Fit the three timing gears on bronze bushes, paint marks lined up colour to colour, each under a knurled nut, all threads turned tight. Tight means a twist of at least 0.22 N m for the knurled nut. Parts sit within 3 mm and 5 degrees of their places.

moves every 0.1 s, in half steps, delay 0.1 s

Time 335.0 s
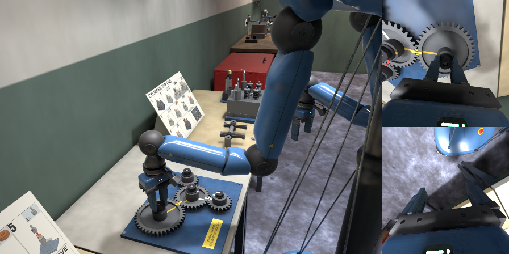C525 R615650532500600500424500435094e667608473 L469658432500600500416500446029e547614430

L500500502500618500500
L500500502500616500500
L500500500502616500500
L500500500502618500500
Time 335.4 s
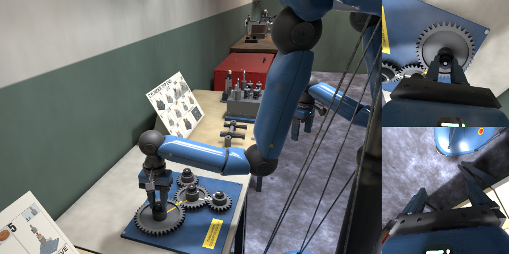C525 R615650532500600500424500435094e667608473 L469658432500600500405500532029e547614430

L500500500500616502500
L500500500500616502500
L500500500500610500511
L500498500500568500500
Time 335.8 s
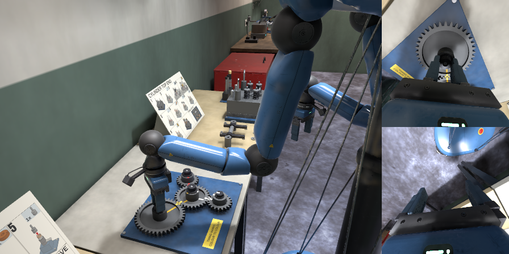C525 R615650532500600500424500435094e667608473 L469658433500600500466500594029e547614430

hold
hold
L502500500500492500500
L502500500500450500500
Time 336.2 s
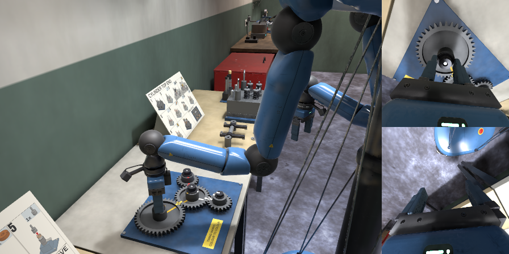C525 R615650532500600500424500435094e667608473 L469658433500600500484500599040e547614430

L500500500500406500500
L500500500500388500500
L500500500500384500500
L500500500500382500500
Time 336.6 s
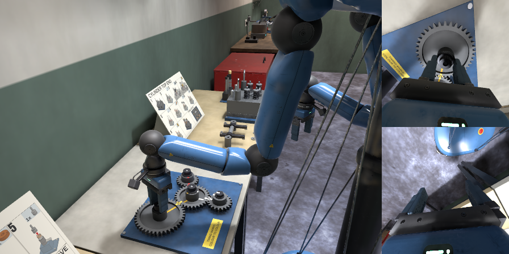C525 R615650532500600500424500435094e667608473 L469658433500600500424500565040e547614430

L500498500500382500500
L500498500500384500500
L500500500500384500500
L500500500500384500500
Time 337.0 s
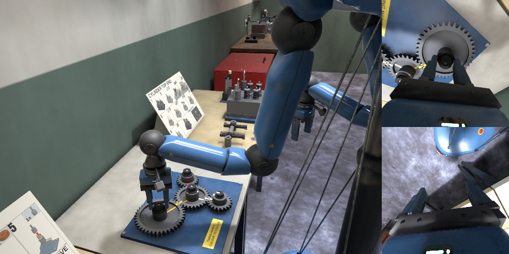C525 R615650532500600500424500435094e667608473 L469658433500600500405500470040e547614430

L500500500500384500500
L500500500500382500500
L500500500500382500500
L500500500502384500500
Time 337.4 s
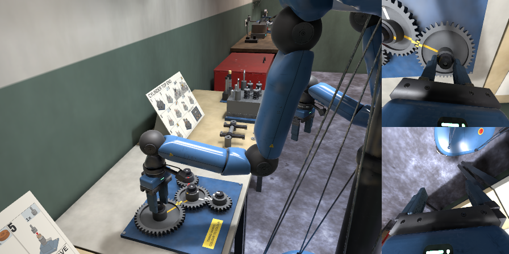C525 R615650532500600500424500435094e667608473 L469658433500600500465500406040e547614430

L500498500502384500500
L500498500500384498500
L500500500500384498500
L500500500500384500500
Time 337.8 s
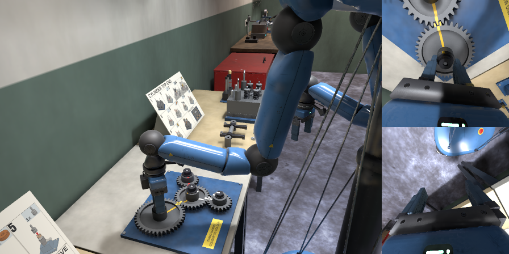C525 R615650532500600500424500435094e667608473 L469658433500600500541500409040e547614430

L500500500500382500500
L500500500500384500500
L500500500500384500500
L500500500500384500500
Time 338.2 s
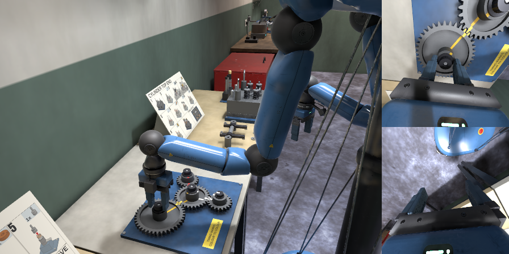C525 R615650532500600500424500435094e667608473 L469658433500600500599500487040e547614430

L500498500500384500500
L500498500500382500500
L500500500500384500500
L500500500500384500500
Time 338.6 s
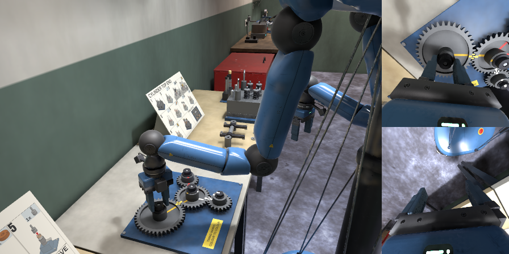C525 R615650532500600500424500435094e667608473 L469658433500600500572500569040e547614430

L502500500500392500479
L502500500500432500500
L500500500
hold
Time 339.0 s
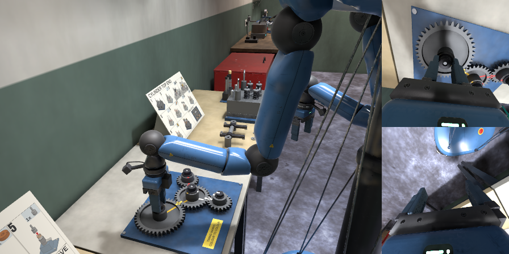C525 R615650532500600500424500435094e667608473 L469658432500600500528500596029e547614430

L500500500500500500500
hold
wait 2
L500500502500550500500
L500500502500600500500
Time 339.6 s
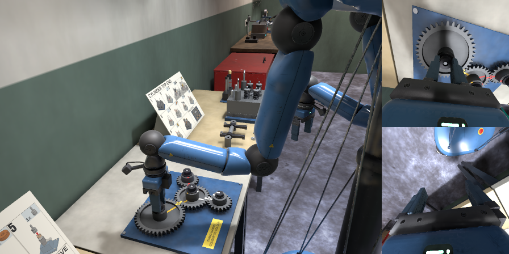C525 R615650532500600500424500435094e667608473 L469658432500600500533500595029e547614430

L500500500500616500500
L500500500500618500500
L500500502500616500500
L500500502500616500500
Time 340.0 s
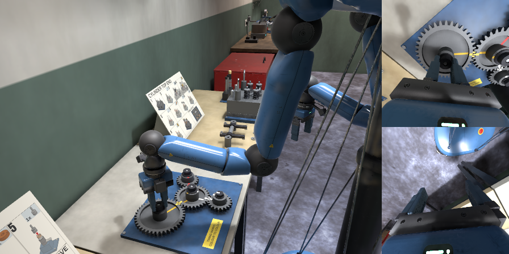C525 R615650532500600500424500435094e667608473 L469658432500600500597500524029e547614430

L500500502502618500500
L500500502502618500500
L500500502500616500500
L500500500500616500500
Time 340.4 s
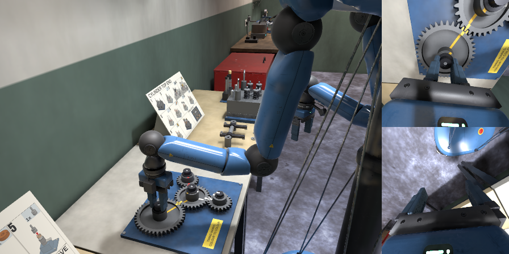C525 R615650532500600500424500435094e667608473 L469658432500600500585500448029e547614430

L500500500500618500500
L500500500500616500500
L502500502500616500500
L502500502500616500500
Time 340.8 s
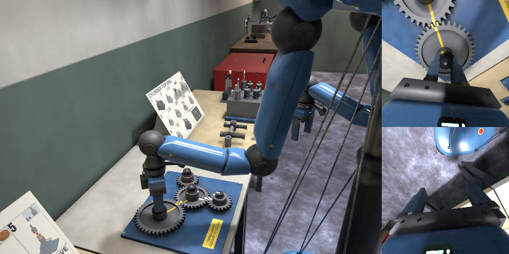C525 R615650532500600500424500435094e667608473 L469658433500600500513500401029e547614430

L502500500500618500500
L500500500500618500500
L500500500500616500500
L500500500500616500500
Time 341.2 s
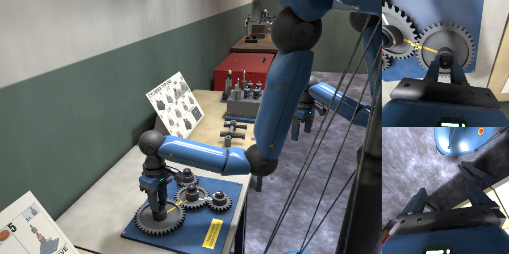C525 R615650532500600500424500435094e667608473 L469658433500600500422500437029e547614430

L500500500500616500500
L500500500500618500500
L500500500502618500500
L500500500502616500500
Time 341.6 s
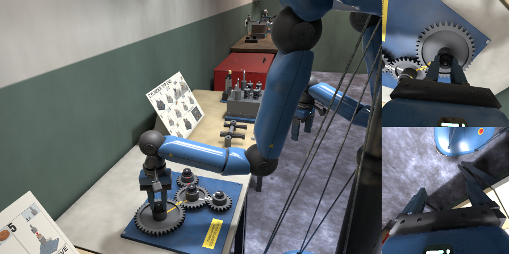C525 R615650532500600500424500435094e667608473 L469658433500600500401500511029e547614430

L500500500500616502500
L500500500500618502500
L500500500500616500500
L500500500500608500511
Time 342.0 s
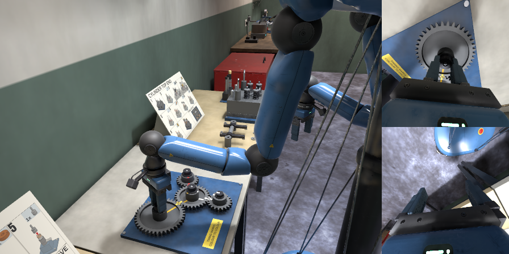C525 R615650532500600500424500435094e667608473 L469658433500600500446500584029e547614430

L500498500500568500500
hold
hold
L500500500500500500500
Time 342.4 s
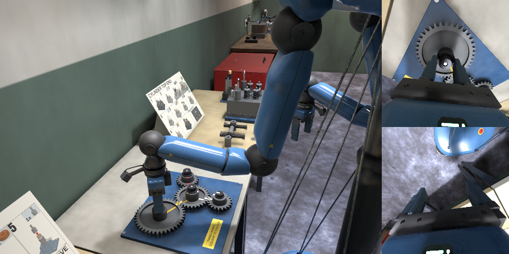C525 R615650532500600500424500435094e667608473 L469658433500600500485500599040e547614430

hold
L500500500500492500500
L500500500500454500500
L500500500500412500500
L502500500500396500500
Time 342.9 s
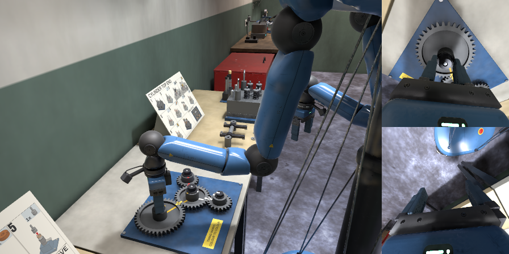C525 R615650532500600500424500435094e667608473 L469658433500600500470500595040e547614430

L502498500500392500500
L500498500500392500500
L500500500500392500500
L500500500500392500500
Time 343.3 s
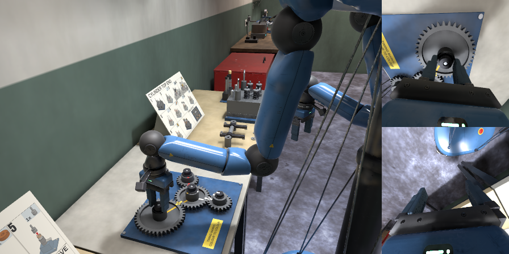C525 R615650532500600500424500435094e667608473 L469658433500600500410500543040e547614430

L500500500500392500500
L500500500500392500500
L500500500500392500500
L500498500500392500500
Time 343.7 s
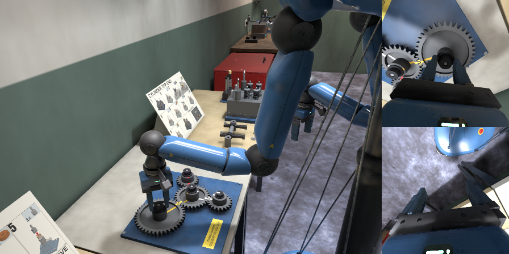C525 R615650532500600500424500435094e667608473 L469658433500600500412500452040e548614430

L500498500500392500500
L500500500500392500500
L500500500502392500500
L500500500502392500500
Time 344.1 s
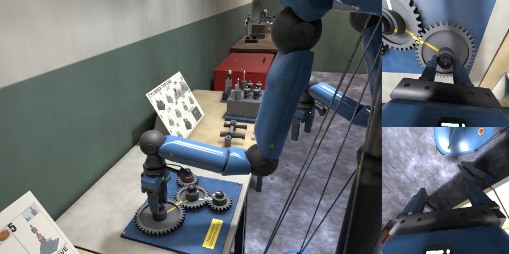C525 R615650532500600500424500435094e667608473 L469658433500600500466500406040e548614430

L500500500500400498479
L500500500500438498500
hold
L500500500500498500500
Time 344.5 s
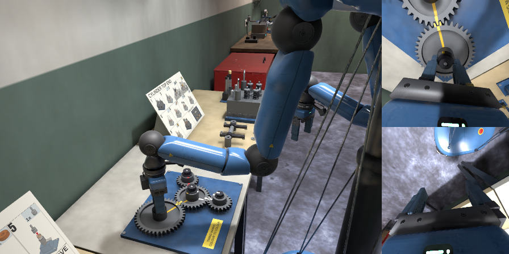C525 R615650532500600500424500435094e667608473 L469658433500600500533500406035e547614430

hold
hold
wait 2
L500502500500546500500
L500504500500592500500
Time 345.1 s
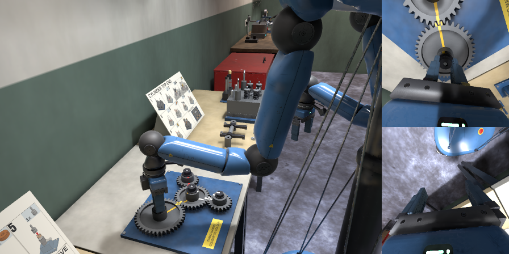C525 R615650532500600500424500435094e667608473 L469658433500600500534500406029e547614430

L500506500500606500500
L500506500500608500500
L500510500500610500500
L500514500500610500500
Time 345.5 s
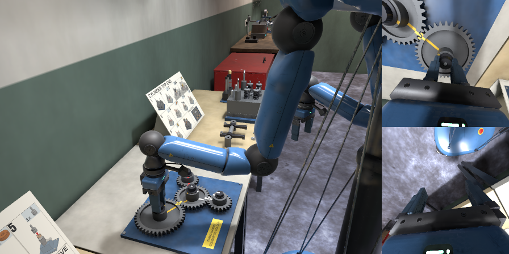C525 R615650532500600500424500435094e667608473 L469658433500600500460500408029e547614430

L502518500500610500500
L502524500500608500500
L500524500500608500500
L500522500500610500500
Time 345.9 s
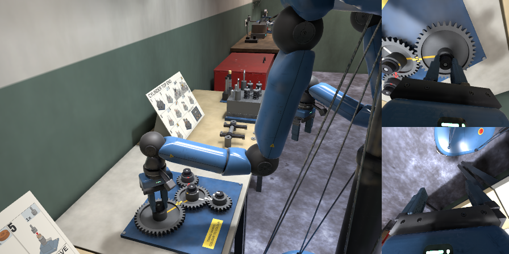C525 R616650532500600500424500435094e667608473 L469659433500600500405500468029e547614430

L500522500500610500500
L500522500500610500500
L500522500500612500500
L500522500500612500500
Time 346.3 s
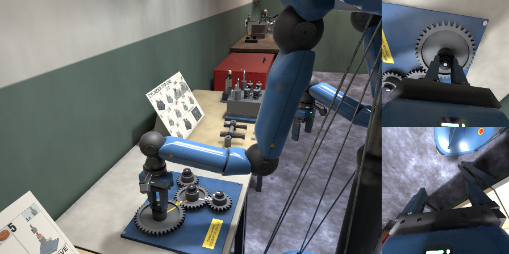C525 R616651532500600500424500435094e667608473 L469659433500600500418500557030e547614430

L500522500500610500500
L500522500500604500500
L498522500500566500500
hold
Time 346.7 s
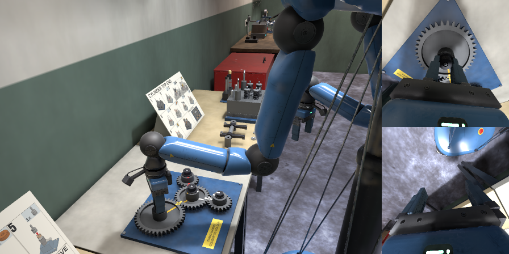C525 R616651532500600500424500435094e667608473 L469659433500600500480500598029e547614430

L496522499500506500500
hold
hold
L498510500
L498500500500502500513
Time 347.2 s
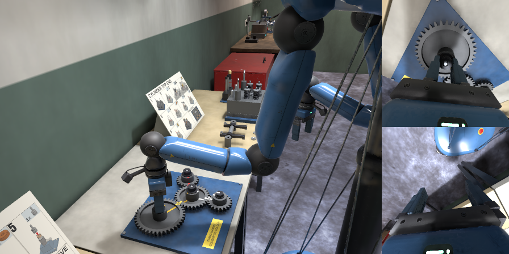C525 R616651532500600500424500435094e667608473 L469659433500600500484500599029e547615430

L498498502
hold
hold
L496498499
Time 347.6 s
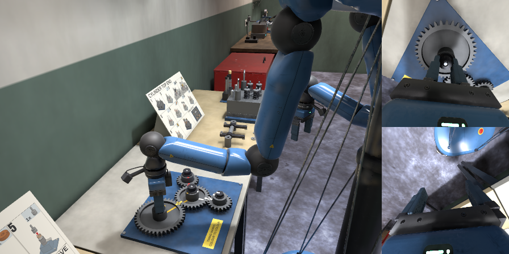C525 R615650532500600500424500435094e666609473 L469659433500600500484500599032e548615430

hold
L500498500500502500514
L502486500500500500500
L498472500
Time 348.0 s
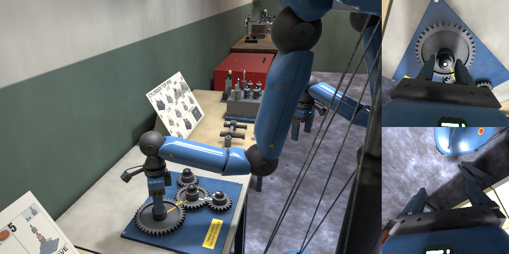C525 R615650532500600500424500435094e667608473 L469658433500600500485500599056e547614430

L480458500
L459454502
L434464503
L418478504
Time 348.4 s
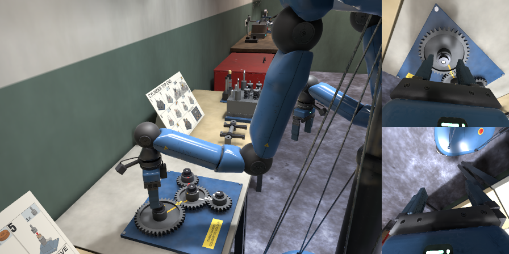C525 R615650532500600500424500435094e667608473 L464650433500600500484500599056e541613430

L418478504
L428476504
L446478503
L465484503
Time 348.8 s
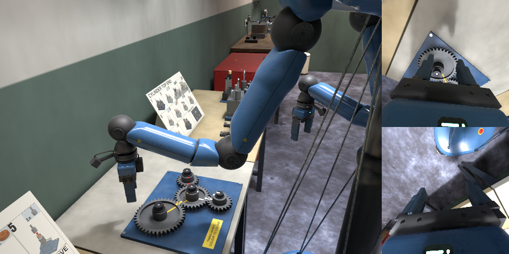C525 R615650532500600500424500435094e667608473 L447645433500600500484500599056e524607431

L484492501
hold
hold
L500500500
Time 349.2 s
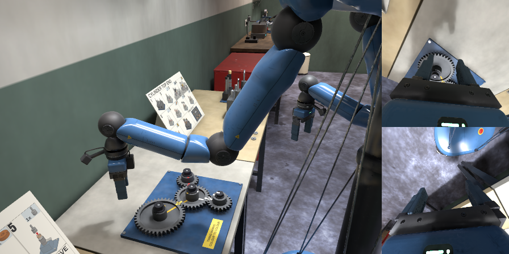C525 R615650532500600500424500435094e667608473 L442643434500600500484500599056e519605431

hold
hold
hold
hold
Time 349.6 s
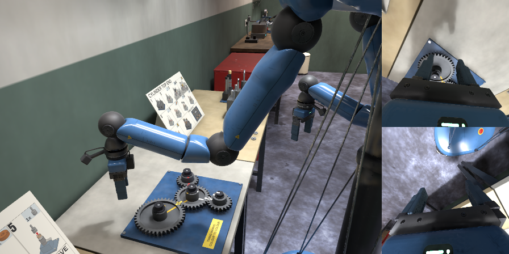C525 R615650532500600500424500435094e667608473 L442643434500600500484500599056e519605431

hold
hold
hold
hold
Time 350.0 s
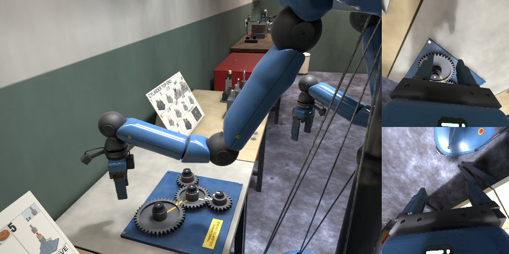C525 R615650532500600500424500435094e667608473 L442643434500600500484500599056e519605431

done
